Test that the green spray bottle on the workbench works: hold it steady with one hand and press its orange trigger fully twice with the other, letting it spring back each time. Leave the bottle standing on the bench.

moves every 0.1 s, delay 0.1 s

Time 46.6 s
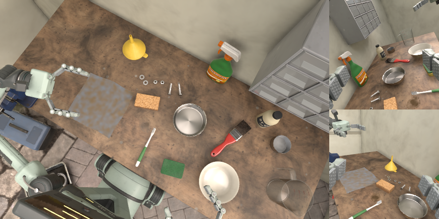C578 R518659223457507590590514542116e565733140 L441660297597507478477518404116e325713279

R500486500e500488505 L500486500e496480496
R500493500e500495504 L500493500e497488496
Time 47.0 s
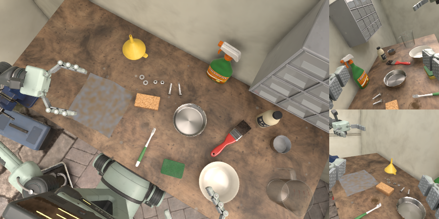C578 R518654223457507590590514542116e565728141 L441655297597507478477518404116e324705278

hold
hold
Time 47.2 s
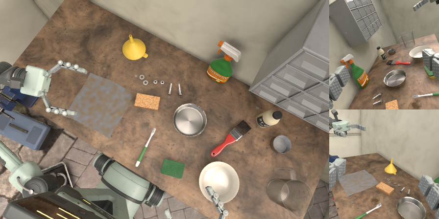C578 R518654223457507590590514542116e565728141 L441655297597507478477518404116e324705278

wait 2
R498499501501499500500
R496498502501498500500
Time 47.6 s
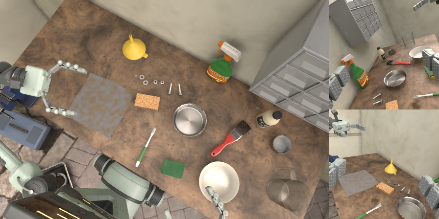C578 R518654223457507590590514542116e565728141 L441655297597507478477518404116e324705278

R494497504502496500500
R491496505503495500500
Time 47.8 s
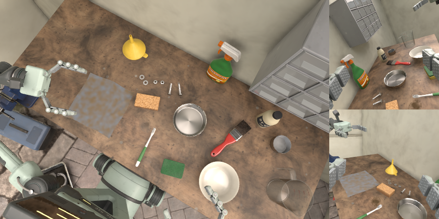C578 R517653223455506589589513544116e565728141 L441655297597507478477518404116e324705278

R489495506504493500500
R487494507505492500500
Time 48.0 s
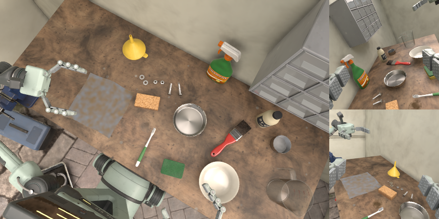C578 R515653224452504588587512547116e565727141 L441655297597507478477518404116e324705278

R486493509505492500500
R484491509506491501500
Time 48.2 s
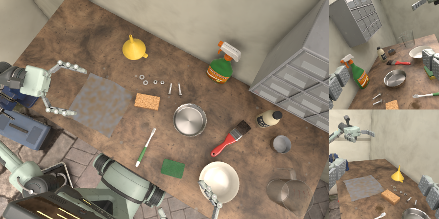C578 R513651226447501585584511553116e566727142 L441655297597507478477518404116e324705278

R483490509507491502500
R484489511508491503500
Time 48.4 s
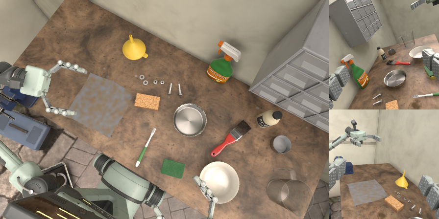C578 R509649228441498581580508559116e566725143 L441655297597507478477518404116e324705278

R485489512508491504500e503498512
R485488513508491505500e503496509
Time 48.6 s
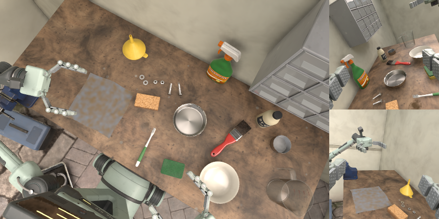C578 R505647230436492576576506565116e567725146 L441655297597507478477518404116e324705278

R486488515508493506500e503495509
R489488517508494507500e503494509
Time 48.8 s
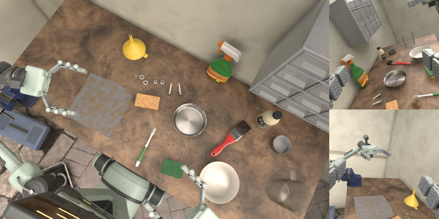C578 R502644233431485571571505570116e568724148 L441655297597507478477518404116e324705278

R492489519508495508500e502492509
R495490523507498509500e503494508
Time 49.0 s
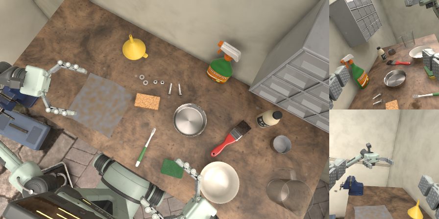C578 R499642237428477566567504574116e569722151 L441655297597507478477518404116e324705278

R497492526506500509500e503492509
R500496529505502509500e502490509
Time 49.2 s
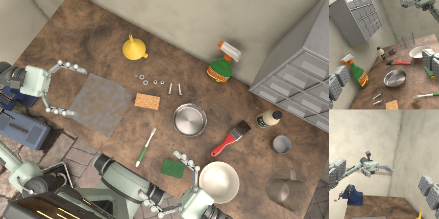C578 R498639242429469563565504576116e569721153 L441655297597507478477518404116e324705278

R504499532503505509500e502490508
R507504535501507509500e502490507
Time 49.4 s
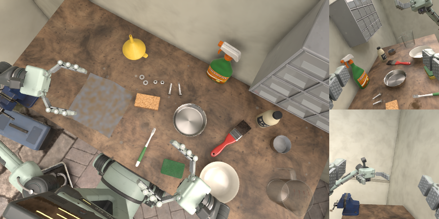C578 R498638249432462562565506575116e570719155 L441655297597507478477518404116e324705278

R510509538500509508500e502489506
R513514540498512507500e501488507
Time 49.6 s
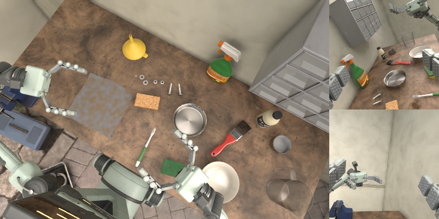C578 R499639257437457565568509572116e570717158 L441655297597507478477518404116e324705278

R516520541496514506500e501487505
R517525539495515504500e501486504
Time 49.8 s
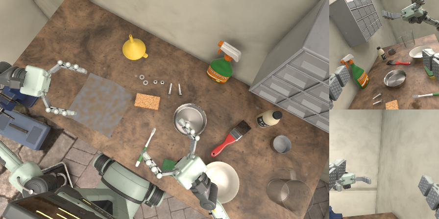C578 R502642266446454570574514566116e571715160 L441655297597507478477518404116e324705278

R520532539493516503500
R523537538491517501500
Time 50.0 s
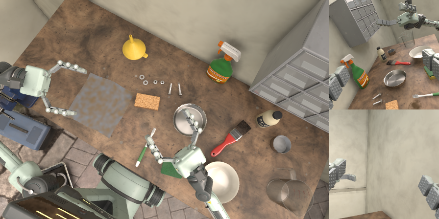C578 R505647274455455577580518557116e571712161 L441655297597507478477518404116e324705278

R525540533490518499500
R527543529489518498500
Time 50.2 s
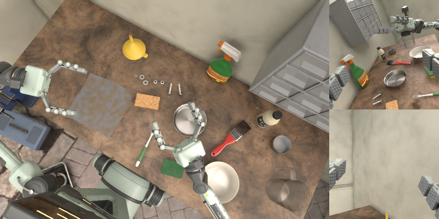C578 R509653281463458583585522548116e571709162 L441655297597507478477518404116e324705278

R528545525488517497500
R528546521488517495500
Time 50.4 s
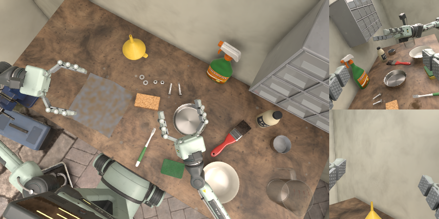C578 R516665290478467592592524531116e571706162 L441655297597507478477518404116e324705278

R527545516487516494500
R527544511487515494500e499487501
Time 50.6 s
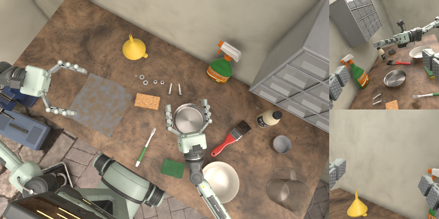C578 R523675295489476596596523517116e571704163 L441655297597507478477518404116e324705278

R526541506488514494500e499488500
R525538503489513494500e499491501
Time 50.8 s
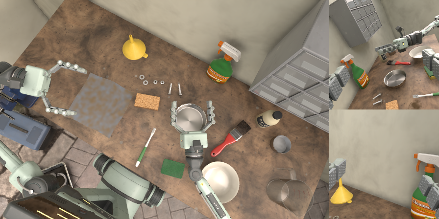C578 R529685297499486599598519503116e571702163 L441655297597507478477518404116e324705278

R523535501489511495500e499492501
R520530499490510495500e499493502
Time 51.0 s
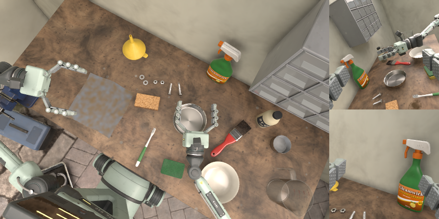C578 R534694298509494599599515492116e571700163 L441655297597507478477518404116e324705278

R517525497491508495500e499492500
R515521497492506496500
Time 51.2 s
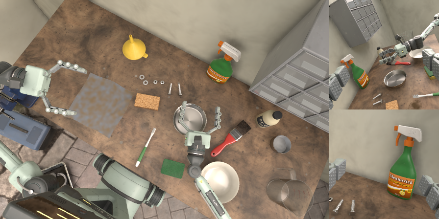C578 R539700298516501599598510484116e571699163 L441655297597507478477518404116e324705278

R512516498494505498500
R508511498496504498500
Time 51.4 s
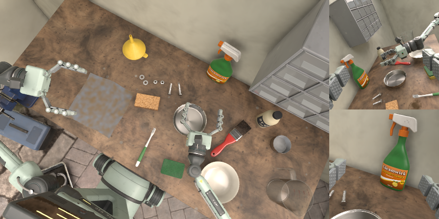C578 R542705297521506598598505479116e570697163 L441655297597507478477518404116e324705278

R504506499
R501502499499501500500
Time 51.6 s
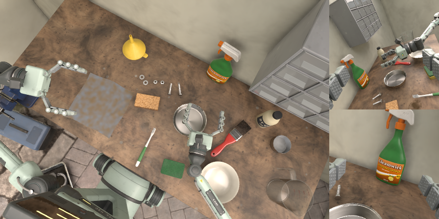C578 R544708297524509597597503475116e570697163 L441655297597507478477518404116e324705278

hold
hold
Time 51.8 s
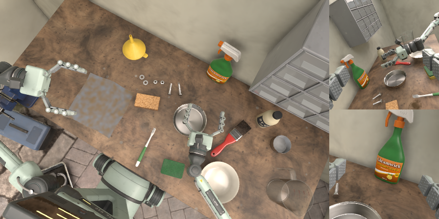C578 R545709296525509596597503475116e570698163 L441655297597507478477518404116e324705278

hold
R501501503 L511496503499495502500
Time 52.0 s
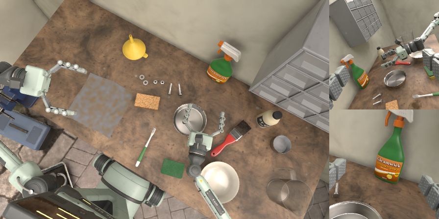C578 R545708296525510596597503474116e570697163 L441655297597507478477518404116e324705278

R502502506500501500500 L522492506497490503500
R504504508500502500500 L532491508496486504500
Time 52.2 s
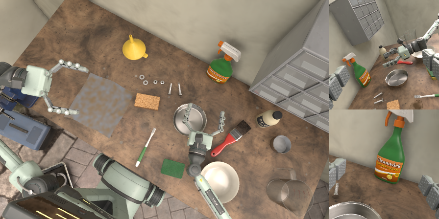C578 R545709297525510596597503474116e571697163 L444654298598508483481517403116e325704279

R504505510500502499500 L536492510496484505500
R504505510500502499500 L539494509496484505500
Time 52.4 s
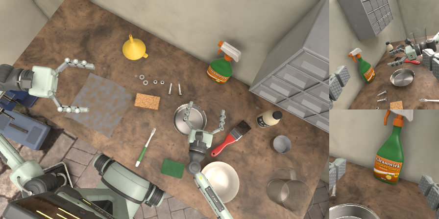C578 R546710299527509596596503473116e571697166 L451652300599511493492513401116e329702283

R504505509500502500500 L540497509495484504500
R504505509500502500500e499498512 L540501508496484504500
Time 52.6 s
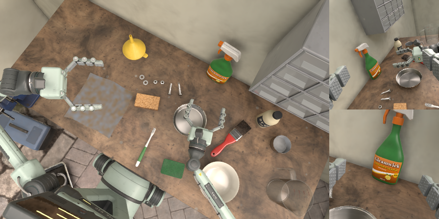C578 R547711301529509595596502471116e571698168 L460651302599515504503509400116e335699288

R504505510500502500500e499497512 L540504508496484504500
R504505510500502500500 L540506508496485504500
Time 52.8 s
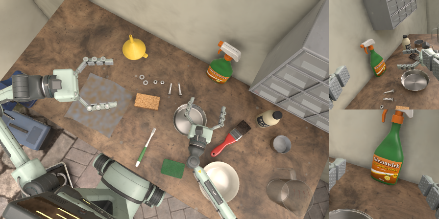C578 R548712304530509595595502470116e571697171 L469651303597519516515507401116e341693292

R504505509500502500500 L540508508496485504500
R504505509500502499500 L539511508497486504500
